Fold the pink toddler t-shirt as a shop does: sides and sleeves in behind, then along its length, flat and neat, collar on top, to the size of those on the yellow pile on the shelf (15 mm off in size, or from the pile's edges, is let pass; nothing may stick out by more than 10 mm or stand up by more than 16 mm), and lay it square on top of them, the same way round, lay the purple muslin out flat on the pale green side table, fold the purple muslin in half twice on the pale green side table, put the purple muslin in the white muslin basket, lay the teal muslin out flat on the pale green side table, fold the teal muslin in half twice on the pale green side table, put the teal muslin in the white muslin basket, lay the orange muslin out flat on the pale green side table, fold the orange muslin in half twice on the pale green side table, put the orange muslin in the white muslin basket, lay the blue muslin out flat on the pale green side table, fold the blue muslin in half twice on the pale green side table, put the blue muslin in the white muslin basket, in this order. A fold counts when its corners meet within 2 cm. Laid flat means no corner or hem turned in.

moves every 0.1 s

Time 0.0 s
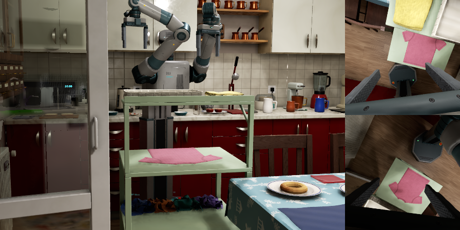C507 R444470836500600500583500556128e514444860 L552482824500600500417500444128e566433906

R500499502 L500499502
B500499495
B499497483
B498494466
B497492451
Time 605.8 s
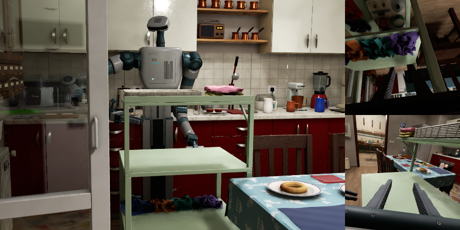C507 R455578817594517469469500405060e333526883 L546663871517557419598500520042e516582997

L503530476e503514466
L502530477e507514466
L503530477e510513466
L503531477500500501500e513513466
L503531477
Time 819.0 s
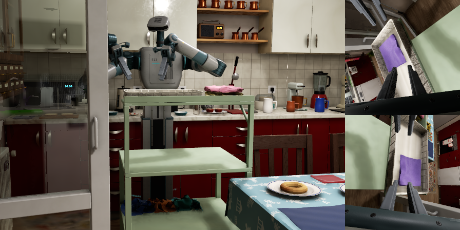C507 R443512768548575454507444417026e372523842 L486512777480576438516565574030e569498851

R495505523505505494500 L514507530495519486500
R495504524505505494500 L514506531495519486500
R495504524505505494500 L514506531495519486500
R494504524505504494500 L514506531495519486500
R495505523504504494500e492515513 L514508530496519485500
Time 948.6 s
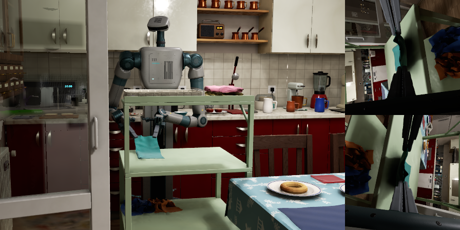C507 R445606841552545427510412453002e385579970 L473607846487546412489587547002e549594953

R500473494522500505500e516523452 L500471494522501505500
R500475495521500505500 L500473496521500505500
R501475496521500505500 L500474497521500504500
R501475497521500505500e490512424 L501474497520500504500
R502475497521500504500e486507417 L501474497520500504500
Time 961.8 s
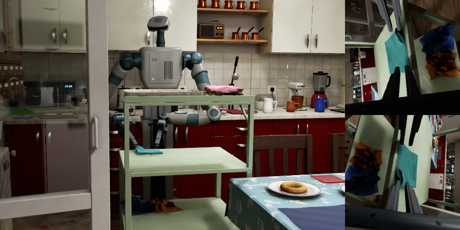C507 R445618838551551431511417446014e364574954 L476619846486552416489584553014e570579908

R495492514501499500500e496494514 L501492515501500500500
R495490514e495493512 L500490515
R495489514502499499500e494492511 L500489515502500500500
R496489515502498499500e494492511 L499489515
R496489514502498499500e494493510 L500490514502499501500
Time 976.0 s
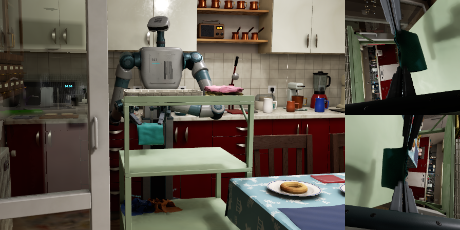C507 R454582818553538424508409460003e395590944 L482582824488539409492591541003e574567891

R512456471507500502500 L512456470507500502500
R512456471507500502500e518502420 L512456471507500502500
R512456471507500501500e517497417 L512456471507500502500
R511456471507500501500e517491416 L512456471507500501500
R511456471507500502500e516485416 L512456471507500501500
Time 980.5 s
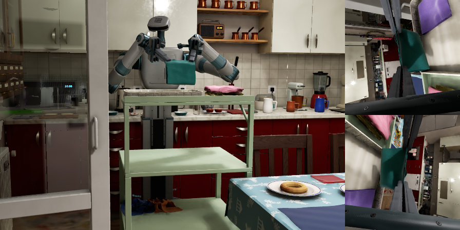C507 R496492747552544427509412454003e409522829 L525492753487545411490588546003e588506860

R503517483 L503516483
R504519481e509508502 L503518481
R504519481 L503519481
R504519481 L503518481
R504519481 L503518482
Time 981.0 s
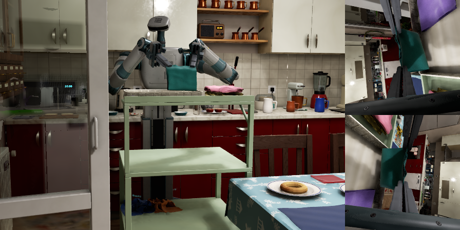C507 R497499739552544427510412454003e412524829 L526500745487545412490588546003e586509860

R504519481 L503518482
R504519481 L503518482
R504518482 L503518482500500499500
R502518489501500501500 L502518489502500500500
R501517497503501501500 L500517497503500500500
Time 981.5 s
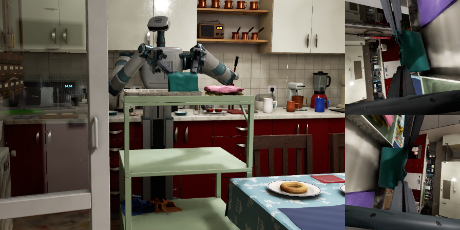C507 R499507731551545427510412453003e414526830 L527507737487545412490588547003e583511859

R499516504505501501500 L499516504505500501500
R499516507506500501500 L498516508505500501500
R498516509506500501500 L498516510506500501500
R497517511506500501500 L498517512506500501500
R497517514506500501500 L497517514506500501500
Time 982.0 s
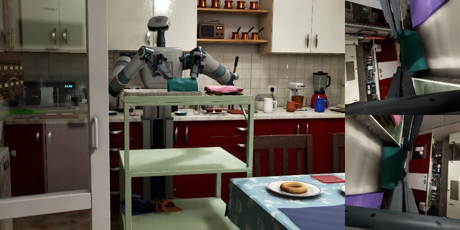C507 R498514733550550430511416447003e414527831 L526514739487551415489584553003e583513859

R497517515505500501500e500509504 L498517515506500501500
R497517516505500502500e500510504 L498517515505500501500
R498517516505500501500 L497516516505501501500
R497516516505500501500 L497516517505501501500
R497515517506500501500 L497514517505500502500
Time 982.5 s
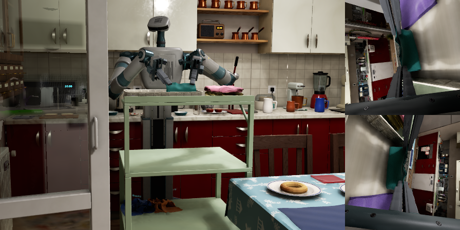C507 R497522739550556434512420441003e412531832 L525522745485557419488580559003e584516861

R496514518506500501500 L497514518506500502500
R497513519506500501500 L496514518506500501500
R497513519505499502500 L496513519506500501500
R496513518505500502500 L496513519505500501500
R496513520504500501500 L496513520504500501500
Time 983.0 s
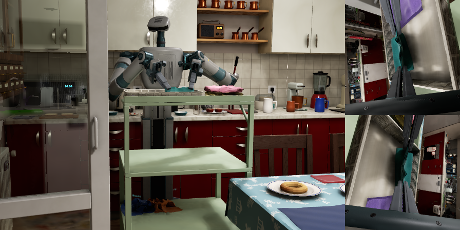C507 R496528746549562438513425436003e410534834 L524528751484563424487575565003e586519862

R496513521504500501500 L496513522504500501500
R496513523504500501500 L496512523504500500500
R496512522 L496511522
R497508517 L497508516502500500500
Re500506504
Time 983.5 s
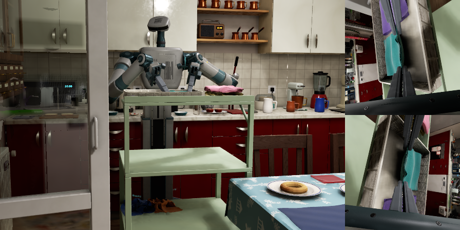C507 R494533754548565441514428432003e407538836 L522533759484566426486572568003e588522865

R499500504501500500500
L499500502
hold
hold
hold
hold
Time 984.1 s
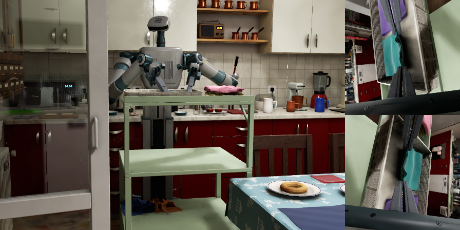C507 R494533754548565441514428432003e407538837 L522533760484566427486572568003e588522865

R500498502 L499498502
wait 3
R499500504 L499500504
R498500506 L499500506
hold
L500500504
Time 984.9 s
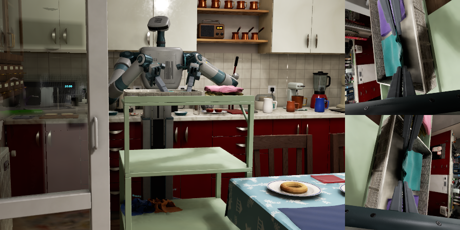C507 R494533755548565441514428432003e406539837 L522533761484566427486572568003e588523865

hold
hold
hold
R500499502
R500499502500500500512 L500498501500500500512
R500497501 L500497501
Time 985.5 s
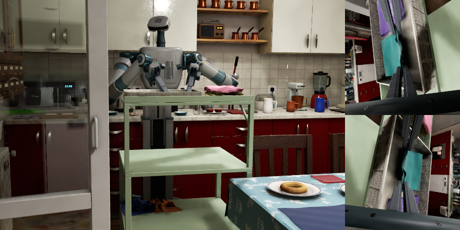C507 R494533756548565441514428432015e406539837 L522534761484566427486572568015e588523865

R500496500 L500496500
L500496500
R501498500
hold
hold
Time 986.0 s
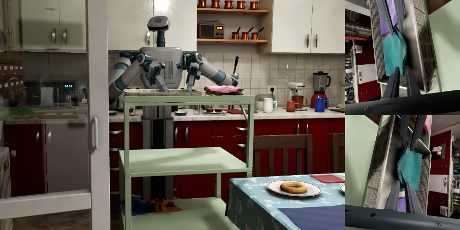C507 R494533755548565441514428432015e407538837 L522533761484566427486572568015e588522865

hold
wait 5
R498495506 L500495506
R496491511500499500500 L500492511501500501500
R495487515 L500488515
R495486516501499500500 L500486517502500501500
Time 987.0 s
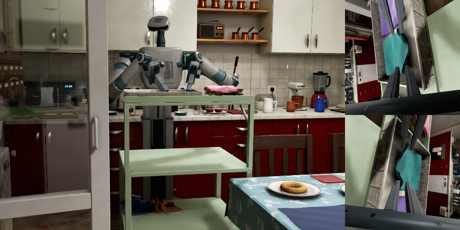C507 R493530758548565442514428432015e405538837 L522531764483567427486571569015e589522865

R495483516502499500500 L500484516502500501500
R494481515503500500500 L500481516502500501500
R494478515503500500500 L501479516503500501500
R494477514503500501500e504488493 L500477516503501500500
R494477515503500501500 L500477516503500500500
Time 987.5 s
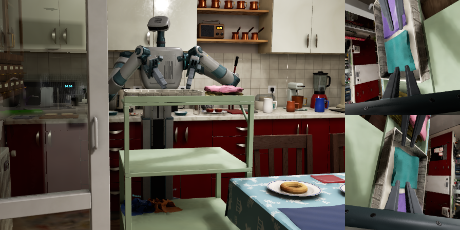C507 R490523764548568444515431429015e404534835 L522523770483569430485569571015e591518865

R495478515503500501500 L500477515503500500500
R495479511504500501500 L500478512504500501500
R496479508505500501500 L501480509506500501500
R497481505506500501500 L501481506506500501500
R498481504506500501500 L502482504506500501500
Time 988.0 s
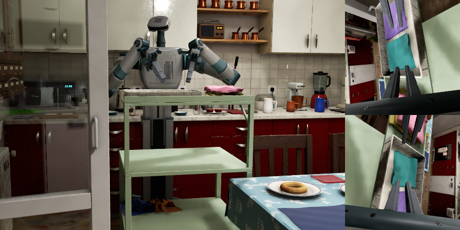C507 R489515767547571449515436425015e405528832 L522515774482573434484564575015e591511863

R498482503506500501500 L502482504506500501500
R498482504506500501500e503476491 L502482504506500502500
R498487503 L501486504
hold
hold
